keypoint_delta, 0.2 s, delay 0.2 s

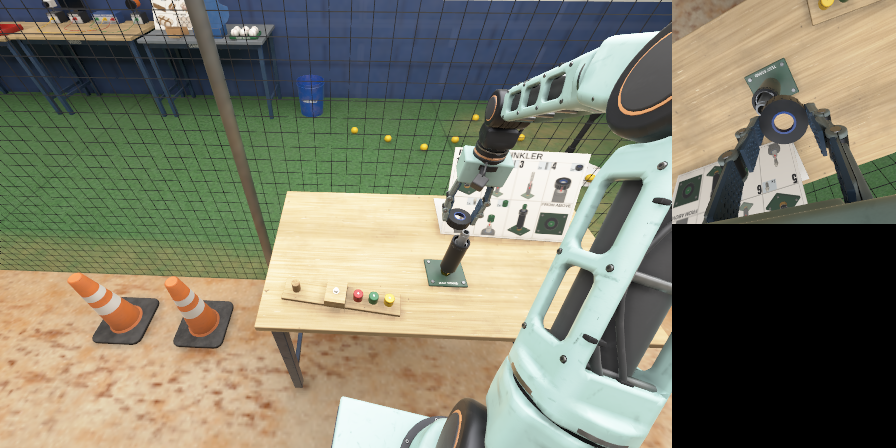R 320 521 512, 0 100 2, -98 0 22, 56. Base. Camera 777, 0 74 68, 100 0 0

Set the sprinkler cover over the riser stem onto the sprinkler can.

R525529490487500507513500495 B500500500
